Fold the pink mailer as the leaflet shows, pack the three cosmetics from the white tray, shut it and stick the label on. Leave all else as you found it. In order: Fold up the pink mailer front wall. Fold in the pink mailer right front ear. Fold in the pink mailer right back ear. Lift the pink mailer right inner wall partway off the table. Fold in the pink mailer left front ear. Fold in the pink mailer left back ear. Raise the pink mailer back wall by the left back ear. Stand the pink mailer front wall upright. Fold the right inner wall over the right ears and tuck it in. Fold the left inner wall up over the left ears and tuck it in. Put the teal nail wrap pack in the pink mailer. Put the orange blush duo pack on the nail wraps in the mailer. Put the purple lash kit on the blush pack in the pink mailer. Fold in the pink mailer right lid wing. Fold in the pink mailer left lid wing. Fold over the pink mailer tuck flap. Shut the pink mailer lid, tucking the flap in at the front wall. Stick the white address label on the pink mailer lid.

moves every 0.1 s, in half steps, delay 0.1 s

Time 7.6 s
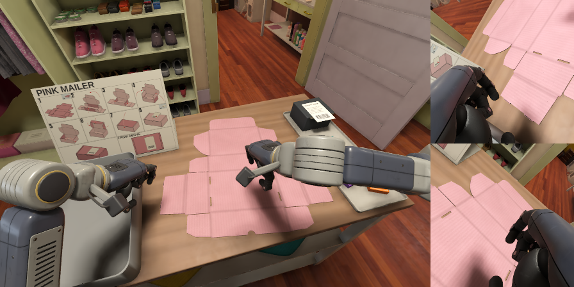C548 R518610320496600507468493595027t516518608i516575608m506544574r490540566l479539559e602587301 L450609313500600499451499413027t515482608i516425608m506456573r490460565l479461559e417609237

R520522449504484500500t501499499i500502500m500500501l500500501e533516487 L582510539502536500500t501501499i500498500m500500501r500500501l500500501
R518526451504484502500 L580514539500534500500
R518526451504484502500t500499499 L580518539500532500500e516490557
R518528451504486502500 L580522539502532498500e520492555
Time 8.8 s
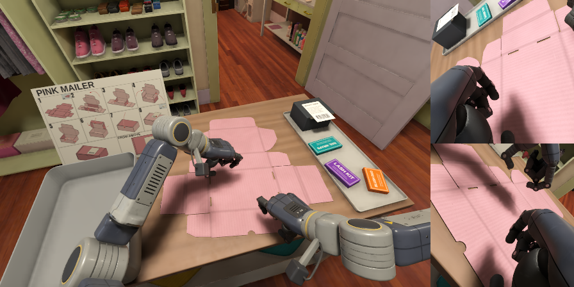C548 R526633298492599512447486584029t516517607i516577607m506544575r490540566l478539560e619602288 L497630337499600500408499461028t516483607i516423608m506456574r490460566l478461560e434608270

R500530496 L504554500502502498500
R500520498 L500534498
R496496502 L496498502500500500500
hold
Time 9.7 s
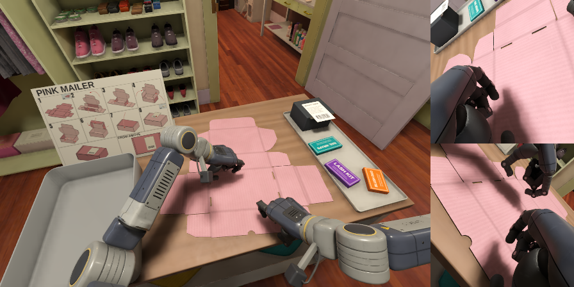C548 R526636298492599512447486584029t516517607i516577607m506544575r490540566l478539560e620603287 L497635338498600501408499462028t516483607i516423608m506456574r490460566l478461560e435609269

Le488484502
hold
R500498496
hold
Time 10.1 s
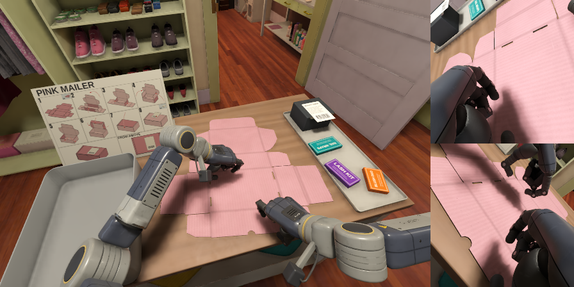C548 R526636298492599512447486584029t516517607i516577607m506544575r490540566l478539560e620603287 L497635338499600500408499462028t516483607i516423608m506456574r490460566l478461560e434607269

hold
L500500498
hold
L500498498e488482502
L502498498e476464505
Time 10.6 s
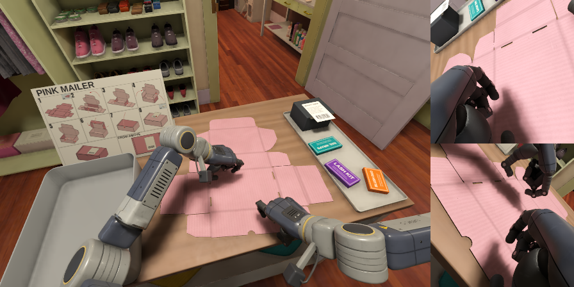C548 R526636298492599512447486584029t516517607i516577607m506544575r490540566l478539560e620603287 L497635338499600500407499462028t516483607i516423608m506456574r490460566l478461560e434607269

Le472454505
Le474452505
Le482462505
hold
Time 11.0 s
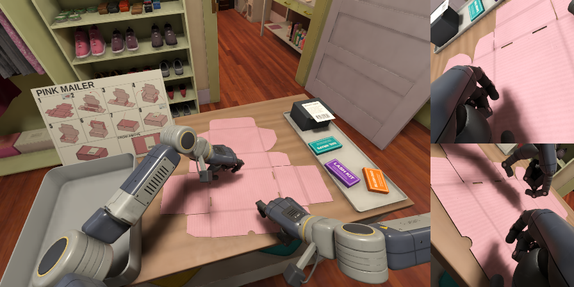C548 R526636298492599512447486584029t516517607i516577607m506544575r490540566l478539560e620603287 L497635338499600500407499462028t516483607i516423608m506456574r490460566l478461560e427597270

hold
hold
Re500516490
Re497542472
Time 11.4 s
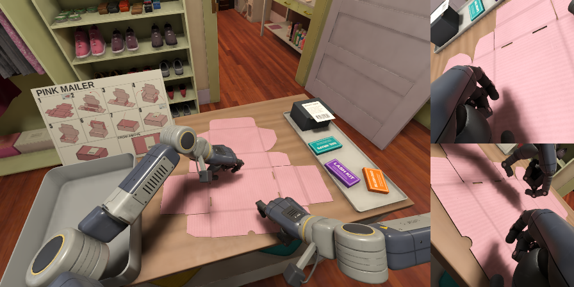C548 R526636298492599512447486584029t516517607i516577607m506544575r490540566l478539560e620603287 L497635338499600500408499462028t516483607i516423608m506456574r490460566l478461560e427596270

Re492560460
Re488564454
Re484562453
Re480558451
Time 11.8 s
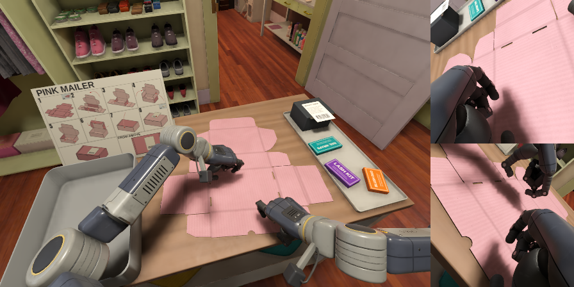C548 R526636298492599511447486584029t516517607i516577607m506544575r490540566l478539560e617618277 L497635338499600500408499462028t516483607i516423608m506456574r490460566l478461560e427596270

Re478556449
Re474552449
Re474544451
hold
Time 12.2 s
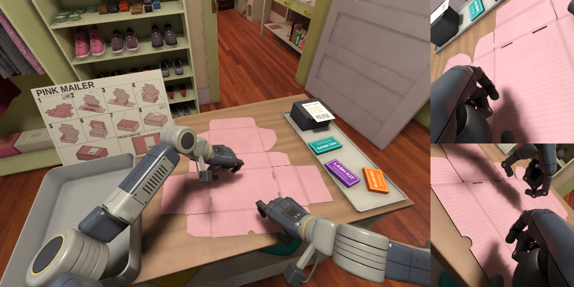C548 R526636298492599511447486584029t516517607i516577607m506544575r490540566l478539560e612629266 L497635338499600500408499462028t516483607i516423608m506456574r490460566l478461560e427596270

hold
hold
R502508500 L500516498
R500516498 L500534496
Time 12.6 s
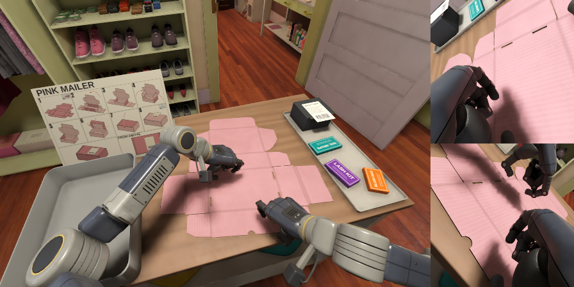C548 R526636298492599512447486584029t516517607i516577607m506544575r490540566l478539560e611629265 L497635338499600501407499462028t516483607i516423608m506456574r490460566l478461560e427596270

R500518498 L502546494500500498500
R500518500 L502550496
R500518500 L500544496
R500518500 L500532498
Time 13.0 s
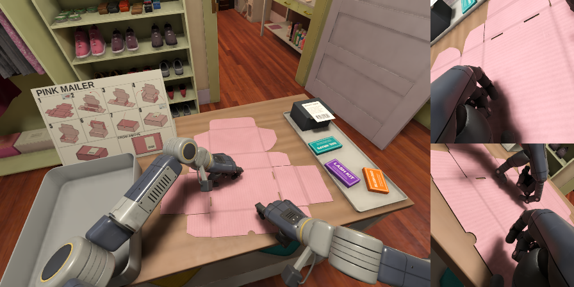C548 R526641298492599512447486584029t516517607i516577607m506544575r490540566l478539560e613631262 L497646338500600500407500462028t516483607i516423607m506456574r490460566l478461560e428603267

R502516498 L500526498
R502516500 L500534498
R500512504 L502536498
R500506504 Lt500501500i500501501e502508498
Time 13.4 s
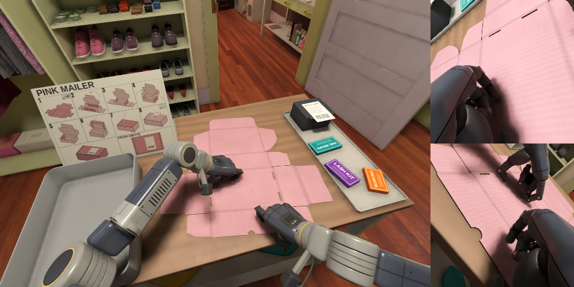C548 R526644298492599512447486583029t516517607i516577607m506544575r490540566l478539560e614631260 L497646338500600502408500462028t516482606i516422607m506456574r490460566l478461560e429603267

hold
Li500502501
Lt500502501i500502502
hold
R502500506
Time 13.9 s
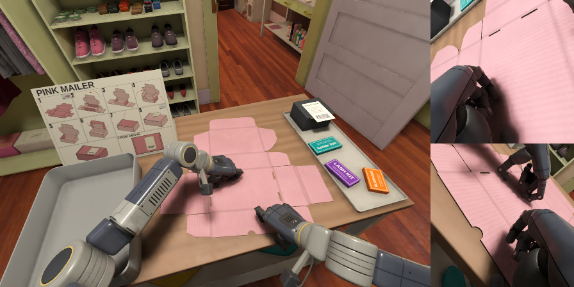C548 R526644298492599512447486584029t516517607i516577607m506544575r490540566l478539560e615631260 L497646338499600502408500462028t516483606i516423607m506456574r490460566l478461560e428603268

hold
R500500506 L500536498
hold
Li499501502
